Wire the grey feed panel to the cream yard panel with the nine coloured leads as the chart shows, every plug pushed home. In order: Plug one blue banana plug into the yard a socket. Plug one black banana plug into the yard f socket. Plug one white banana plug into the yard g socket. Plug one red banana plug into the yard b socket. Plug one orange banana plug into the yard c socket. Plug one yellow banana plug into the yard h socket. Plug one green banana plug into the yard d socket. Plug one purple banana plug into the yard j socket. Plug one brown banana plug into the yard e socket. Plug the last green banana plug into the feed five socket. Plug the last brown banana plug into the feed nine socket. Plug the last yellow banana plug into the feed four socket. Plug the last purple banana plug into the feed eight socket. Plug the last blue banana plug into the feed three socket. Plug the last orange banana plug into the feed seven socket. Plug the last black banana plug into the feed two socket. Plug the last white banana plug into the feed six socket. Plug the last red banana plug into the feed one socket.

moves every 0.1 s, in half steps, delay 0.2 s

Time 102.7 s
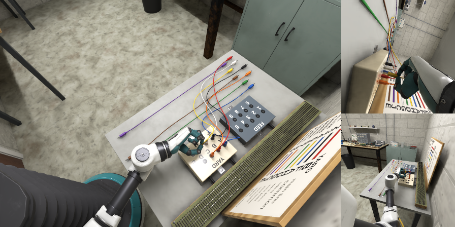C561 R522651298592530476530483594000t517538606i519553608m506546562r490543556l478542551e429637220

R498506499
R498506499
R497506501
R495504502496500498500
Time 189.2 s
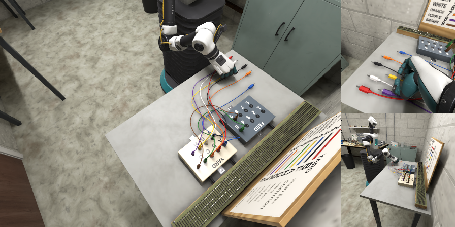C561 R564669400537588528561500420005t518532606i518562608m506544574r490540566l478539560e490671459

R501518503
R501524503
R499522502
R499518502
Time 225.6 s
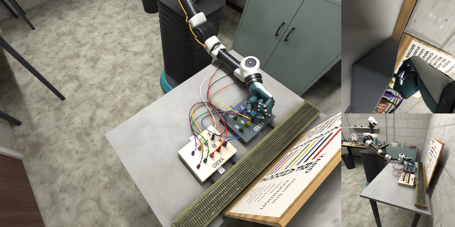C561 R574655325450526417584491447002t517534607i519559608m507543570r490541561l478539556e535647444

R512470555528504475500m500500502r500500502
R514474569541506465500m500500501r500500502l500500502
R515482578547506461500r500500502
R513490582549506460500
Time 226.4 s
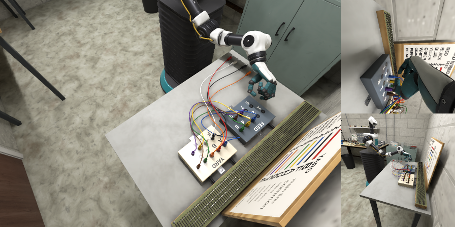C561 R579651347465572440577486438005t517532607i518562608m506543574r490541565l478539559e541651452

R506514583553508457500
R505516580553508457500
R503520580553508457500
R505524580553508457500
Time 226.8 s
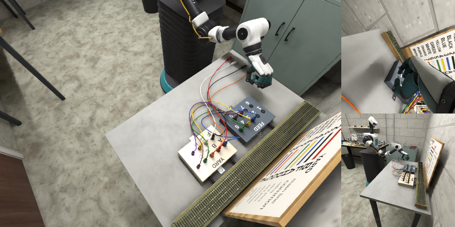C561 R582655366490596473570487430005t517532607i518562608m506543574r490540566l479539559e539654454

R504528578552508459500
R504532573549508460500
R503534564546506463500
R502536553539506469500
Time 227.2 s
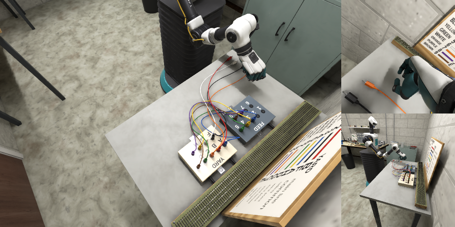C561 R584660383518598507565493424005t517532607i518562608m506543574r490540566l479539559e529661456

R502536538526504479500
R501534524516504487500
R501520513
hold
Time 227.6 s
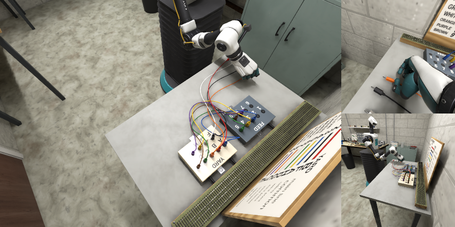C561 R586667393536589527562499421005t517532607i518562608m506543574r490540566l479539559e520667459

hold
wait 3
R500498500
hold
hold
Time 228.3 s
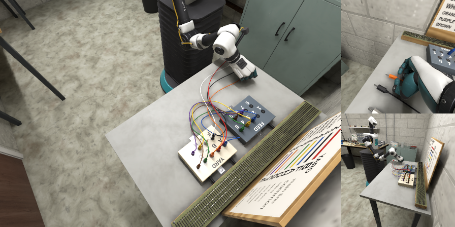C561 R586669394537588529561500421005t517532607i518562608m506543574r490540566l479539559e519668459

hold
R501506503
R501518503
R501526503
R501524503
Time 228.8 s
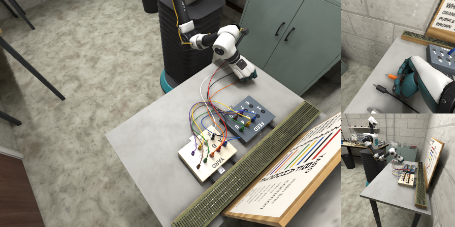C561 R586671394537588529561500421005t517532607i518562608m506543574r490540566l479539559e519668460

R501518503
R500512504
R500510504i500499500
hold
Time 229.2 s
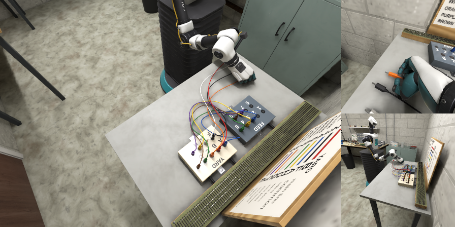C561 R586674394538588528561499421005t518533606i518562608m506543574r490540566l479539559e518669461

Ri500499500
R500510504
hold
Rt499504500i500495500
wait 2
Ri500496501
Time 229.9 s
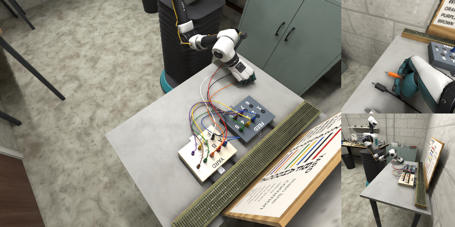C561 R586674394538588528561499421003t518534606i518560607m506543574r490540566l479539559e518669461

Rt499497501i500500501
Rt500502499i501496499m500500499r500500499l500500499
Rt500508496i501492496m500500497r500500497l500500497
Rt500511495i502490495
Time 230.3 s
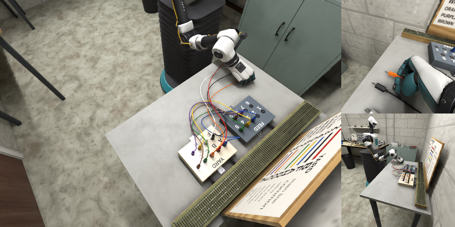C561 R586674393538588528561499421000t518535605i519557607m506543574r490540566l479539559e518669461

R498504504i502491495m500500497r500500497
R500496504t500510496i502491496m500500497r500500497l501501498
R501484503m500500497l501501498
R501470503m500500497r500500497l501501498
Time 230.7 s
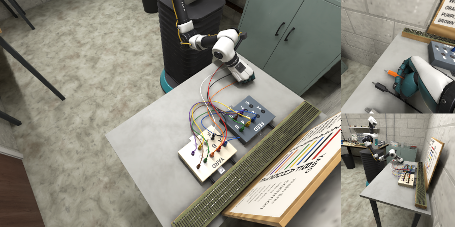C561 R586675394537588528561500421000t519538604i521554606m506543571r490540562l479539556e518669461

R499456502t501506498i496495498m500500497r500500497l500500498
R498450504t501503499i494498499m500500497l500500498
R498456504m500500497r500501497l500500498
R501474503500498500500t502504499i499495498m500500497l500501498
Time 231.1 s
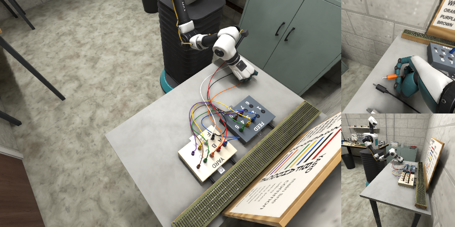C561 R586669394537588529561500421000t517539605i523553607m506543567r490540559l479540554e520668459

Rt502505498m500501498
hold
Rm500501499r499502499l500501499
R499494502497500501500
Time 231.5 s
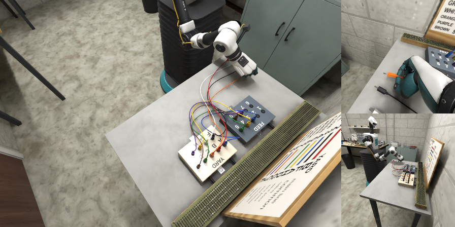C561 R586665394537588529562500421000t517538606i519554608m506544564r490541557l478541551e520667458

R498484499490498504500
R499470493479492509500
R495458476465488516500
R490452461454484522500
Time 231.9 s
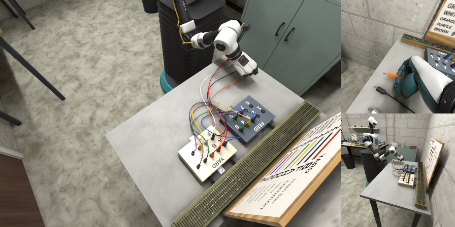C561 R586663393534591524563496423000t517538606i519554608m506545563r490542556l478542551e522666457

R487454449447482523500
R485462444447480523500
R482468440447482523500t501506497i501494496r500501500
R481470438447482523500t501508497i501493496
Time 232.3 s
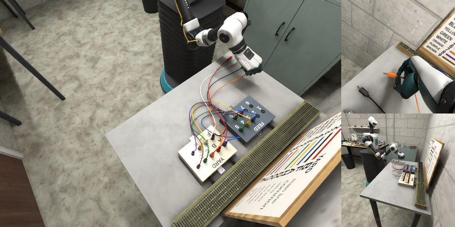C561 R583655382519598496573483434000t517538606i519554608m506545563r490542556l478542551e527662454

R483474438445482522500t502509496i502492495
R483476437445480522500t502510495i502491495
R483480437446480525500t502511494i502489494
R482482436447482523500t502512494i499489493
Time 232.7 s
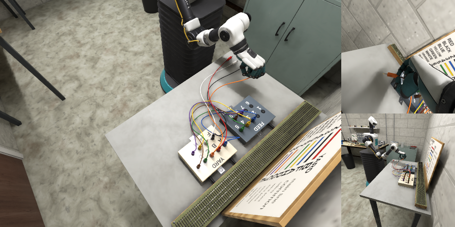C561 R579650368507592462584474453000t517539606i522553608m506545563r490543556l478542551e527660452

R482486436445482522500i499489493
R482490436445482522500
R483492437447482523500t503512493
R485494437447482523500
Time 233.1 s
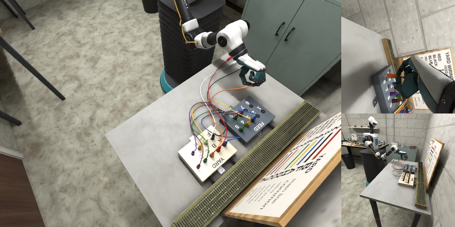C561 R575647353500573432593475473000t516539606i520553608m506545563r490543556l478542551e523660450

R487498443452482521500
R488504451458484517500
R490508461469488513500
R494512474479494509500
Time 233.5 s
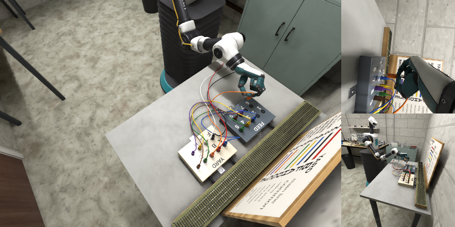C561 R572647341501548412598483491000t516539606i520553608m506545563r490543556l478542551e518660448

R499512487490496504500t503508496i501491495
R501512498t502505498i500494497m500501499
R501508503498500499500
R500504504
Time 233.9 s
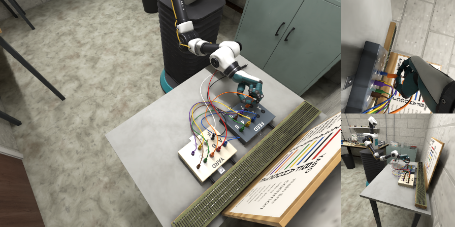C561 R571649336502540408599487496000t516539606i520553608m506545563r490543556l478542551e516660447

R501502503
hold
hold
hold
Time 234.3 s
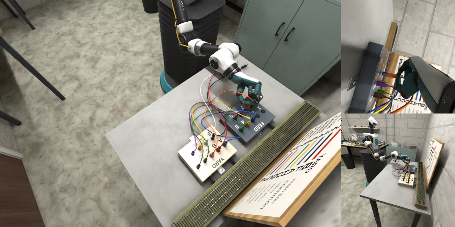C561 R571651336502539408599486496000t516538606i519553608m506546562r490543556l478542551e516661448

hold
hold
R500496504
hold
R500496504
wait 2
R503496503
R506496502
R506498500
R506500502
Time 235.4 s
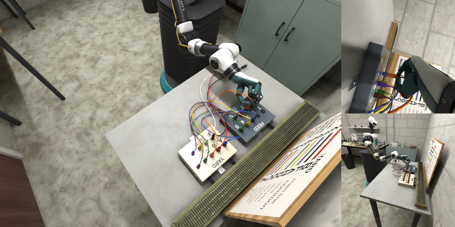C561 R572651337502540408599486496000t516538606i519553608m506546562r490543556l478542551e517661448

R504502502
R503502503
R501502503
R500504504
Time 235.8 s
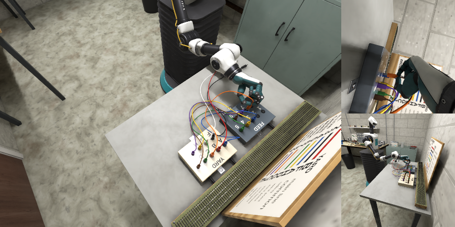C561 R573652336502540408599486496000t516538606i519553608m506546562r490543556l478542551e517661448

R500504504
R498504504
R496502505498500490500
R491502505494500482500
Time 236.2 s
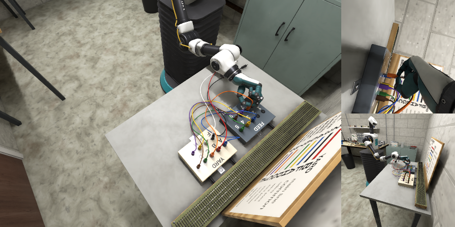C561 R573653337502539408599486496000t516538606i519553608m506546562r490543556l478542551e517661449

R491500505495500485500
Rt503507496i502493495m500500501
Rt503509496i502492495
Rt502506497i501494496
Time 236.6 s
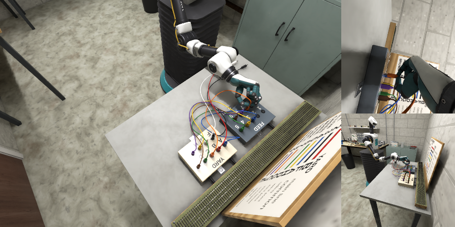C561 R571653337505537407597478496000t516538606i519553608m506546562r490543556l478542551e514663450

Rt502507497i500493496
R501504503t502508496i500492495
R501510503t502506497i501494497
R501516503t503507497i502493496
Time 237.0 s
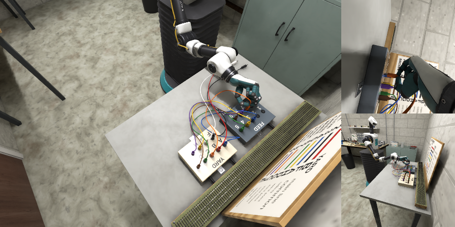C561 R572653337505537407597478496000t516538606i519553608m506546563r490543556l478542551e514663450

R501522503500500500500t503508496i502491495
R500522500t503510495i502490494
R499528502t503511494i501489493
R499530502t503512493i501488492
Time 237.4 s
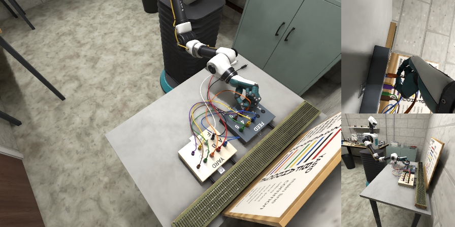C561 R572655337505536407597477496000t516539606i521554608m506546563r490543556l478542551e514664450

R499530502
hold
hold
hold
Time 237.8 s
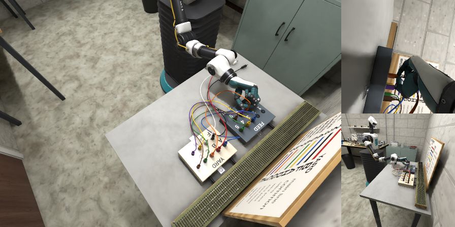C561 R572656337505535407597476497000t515539606i519554608m506546563r490543556l478542551e514664451

R501512503
R500502504
R500494504
R500490504
hold
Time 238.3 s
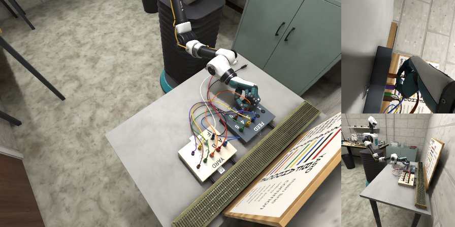C561 R572656337505537407597477496000t515539606i519554608m506546563r490543556l478542551e514664451

R502490505
Rt503508496i502491496
Rt503505497i501494497m500500499
Rt503507496i501493496
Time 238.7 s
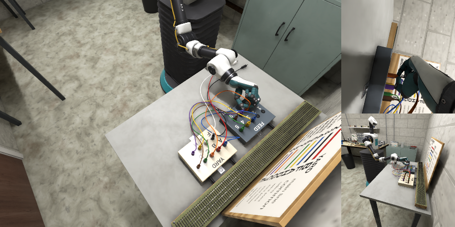C561 R572656337505537407597478496000t515539606i519553608m506546563r490543556l478542551e514664451

Rt502506497i499494496
Rm500499500
R500496504t501504498i500498498m500499504r500499502l501499502
R500498504t501498499i499504499m500497505r500498505l501499503
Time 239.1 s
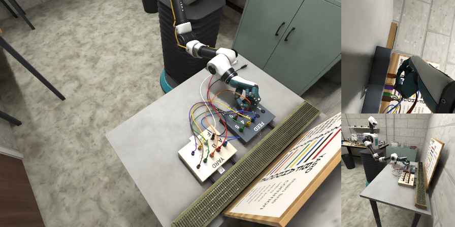C561 R572656337505537407597478496000t516538607i519553608m506546562r490543556l478542551e514664451

R500496504t501495500i499508500m500499507r500496507l501498507
R501490509t501495500i499508500r500498507l500499504
R501482518505502498500t501496500m500500503
R501474533514506493500i500502500m500500502r500501503l500500502
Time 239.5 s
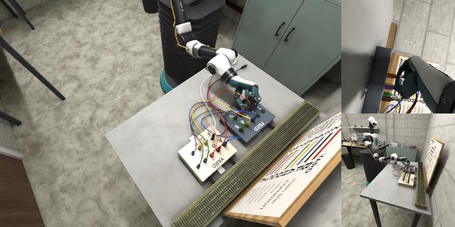C561 R572656337505537407597477496001t517535606i518558608m506543568r490540562l479540555e514664451

R503470554530510486500m500500502
R506472572545516480500m500500502
R512478581554520475500m500500502l500500501
R512488581557522474500m500500502
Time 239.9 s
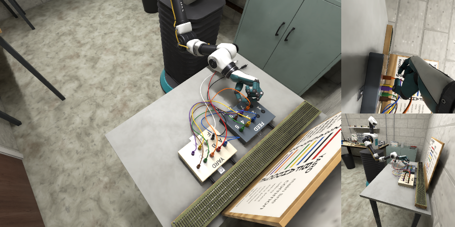C561 R572652345504548413595472489005t518532606i518562608m506543571r490540566l478540558e516665454

R513496583558520475500m500500502
R513502583557520474500
R513504583556520476500l501499501
R513510582556520476500
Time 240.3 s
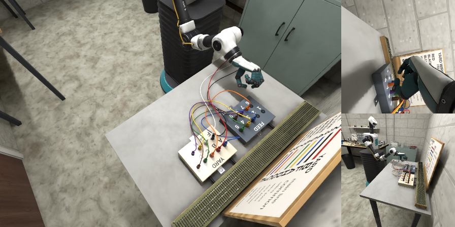C561 R574651361504577436587465464005t518532606i518562608m506543573r490541566l478540559e523666458

R514512580556520476500
R514516580557520474500
R512518579557520474500
R512522579557518474500
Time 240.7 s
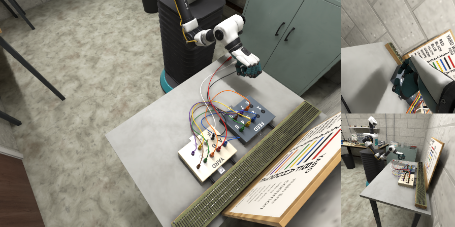C561 R577655378513594468574469440005t518532606i518562608m506543574r490540566l479539560e527667462

R513526577556518476500
R512532575556518476500
R511532566551518478500
R510534554543514481500
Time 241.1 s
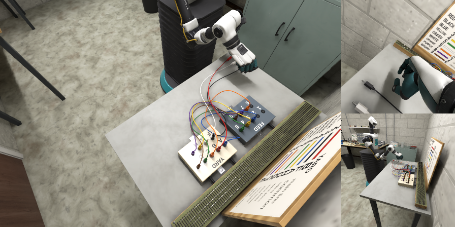C561 R580660394527596502561484422005t518532606i518562608m506543574r490540566l479539560e526670467

R507534540530510486500
R506532526516506492500
R503520514
hold
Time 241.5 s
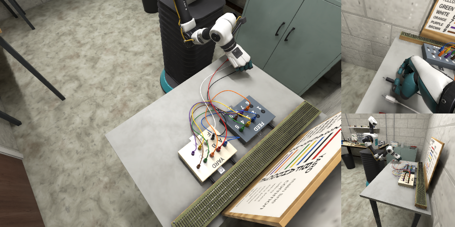C561 R582667405539589523552499415005t518532606i518562608m506543574r490540566l479539560e522673472

R501498503500500500500
hold
hold
R499502502
R499512502
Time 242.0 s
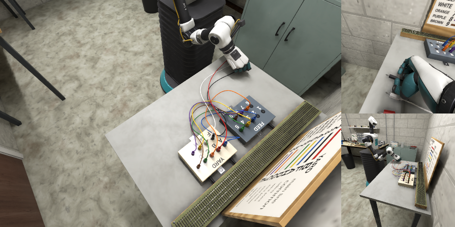C561 R583669406540588524552500414005t518532606i518562608m506543574r490540566l479539560e522674473

R499522502
R501524503
R501522503
R501516503
